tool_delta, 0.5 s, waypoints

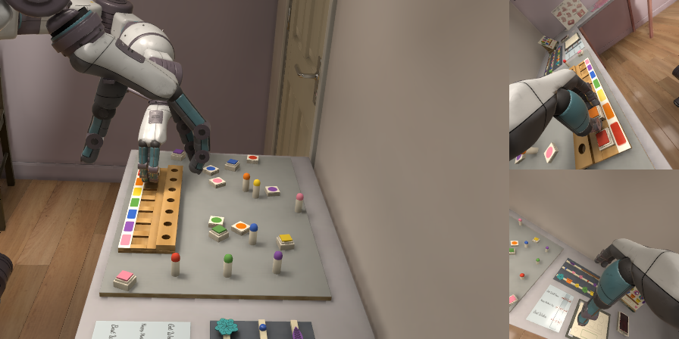R -126 333 705, 0 100 0, 100 0 7, 119, tips 21 -14 152, 30 130 154, 6 130 155. L -214 666 1306, 0 100 0, -7 0 100, 28, tips 21 -33 153, 34 -81 154, 9 -82 154. Base. Camera 722, 3 44 90, 100 -8 0

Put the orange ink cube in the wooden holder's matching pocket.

R500500500t500500500 L498498505489510499485t502487497i499505499m500505498
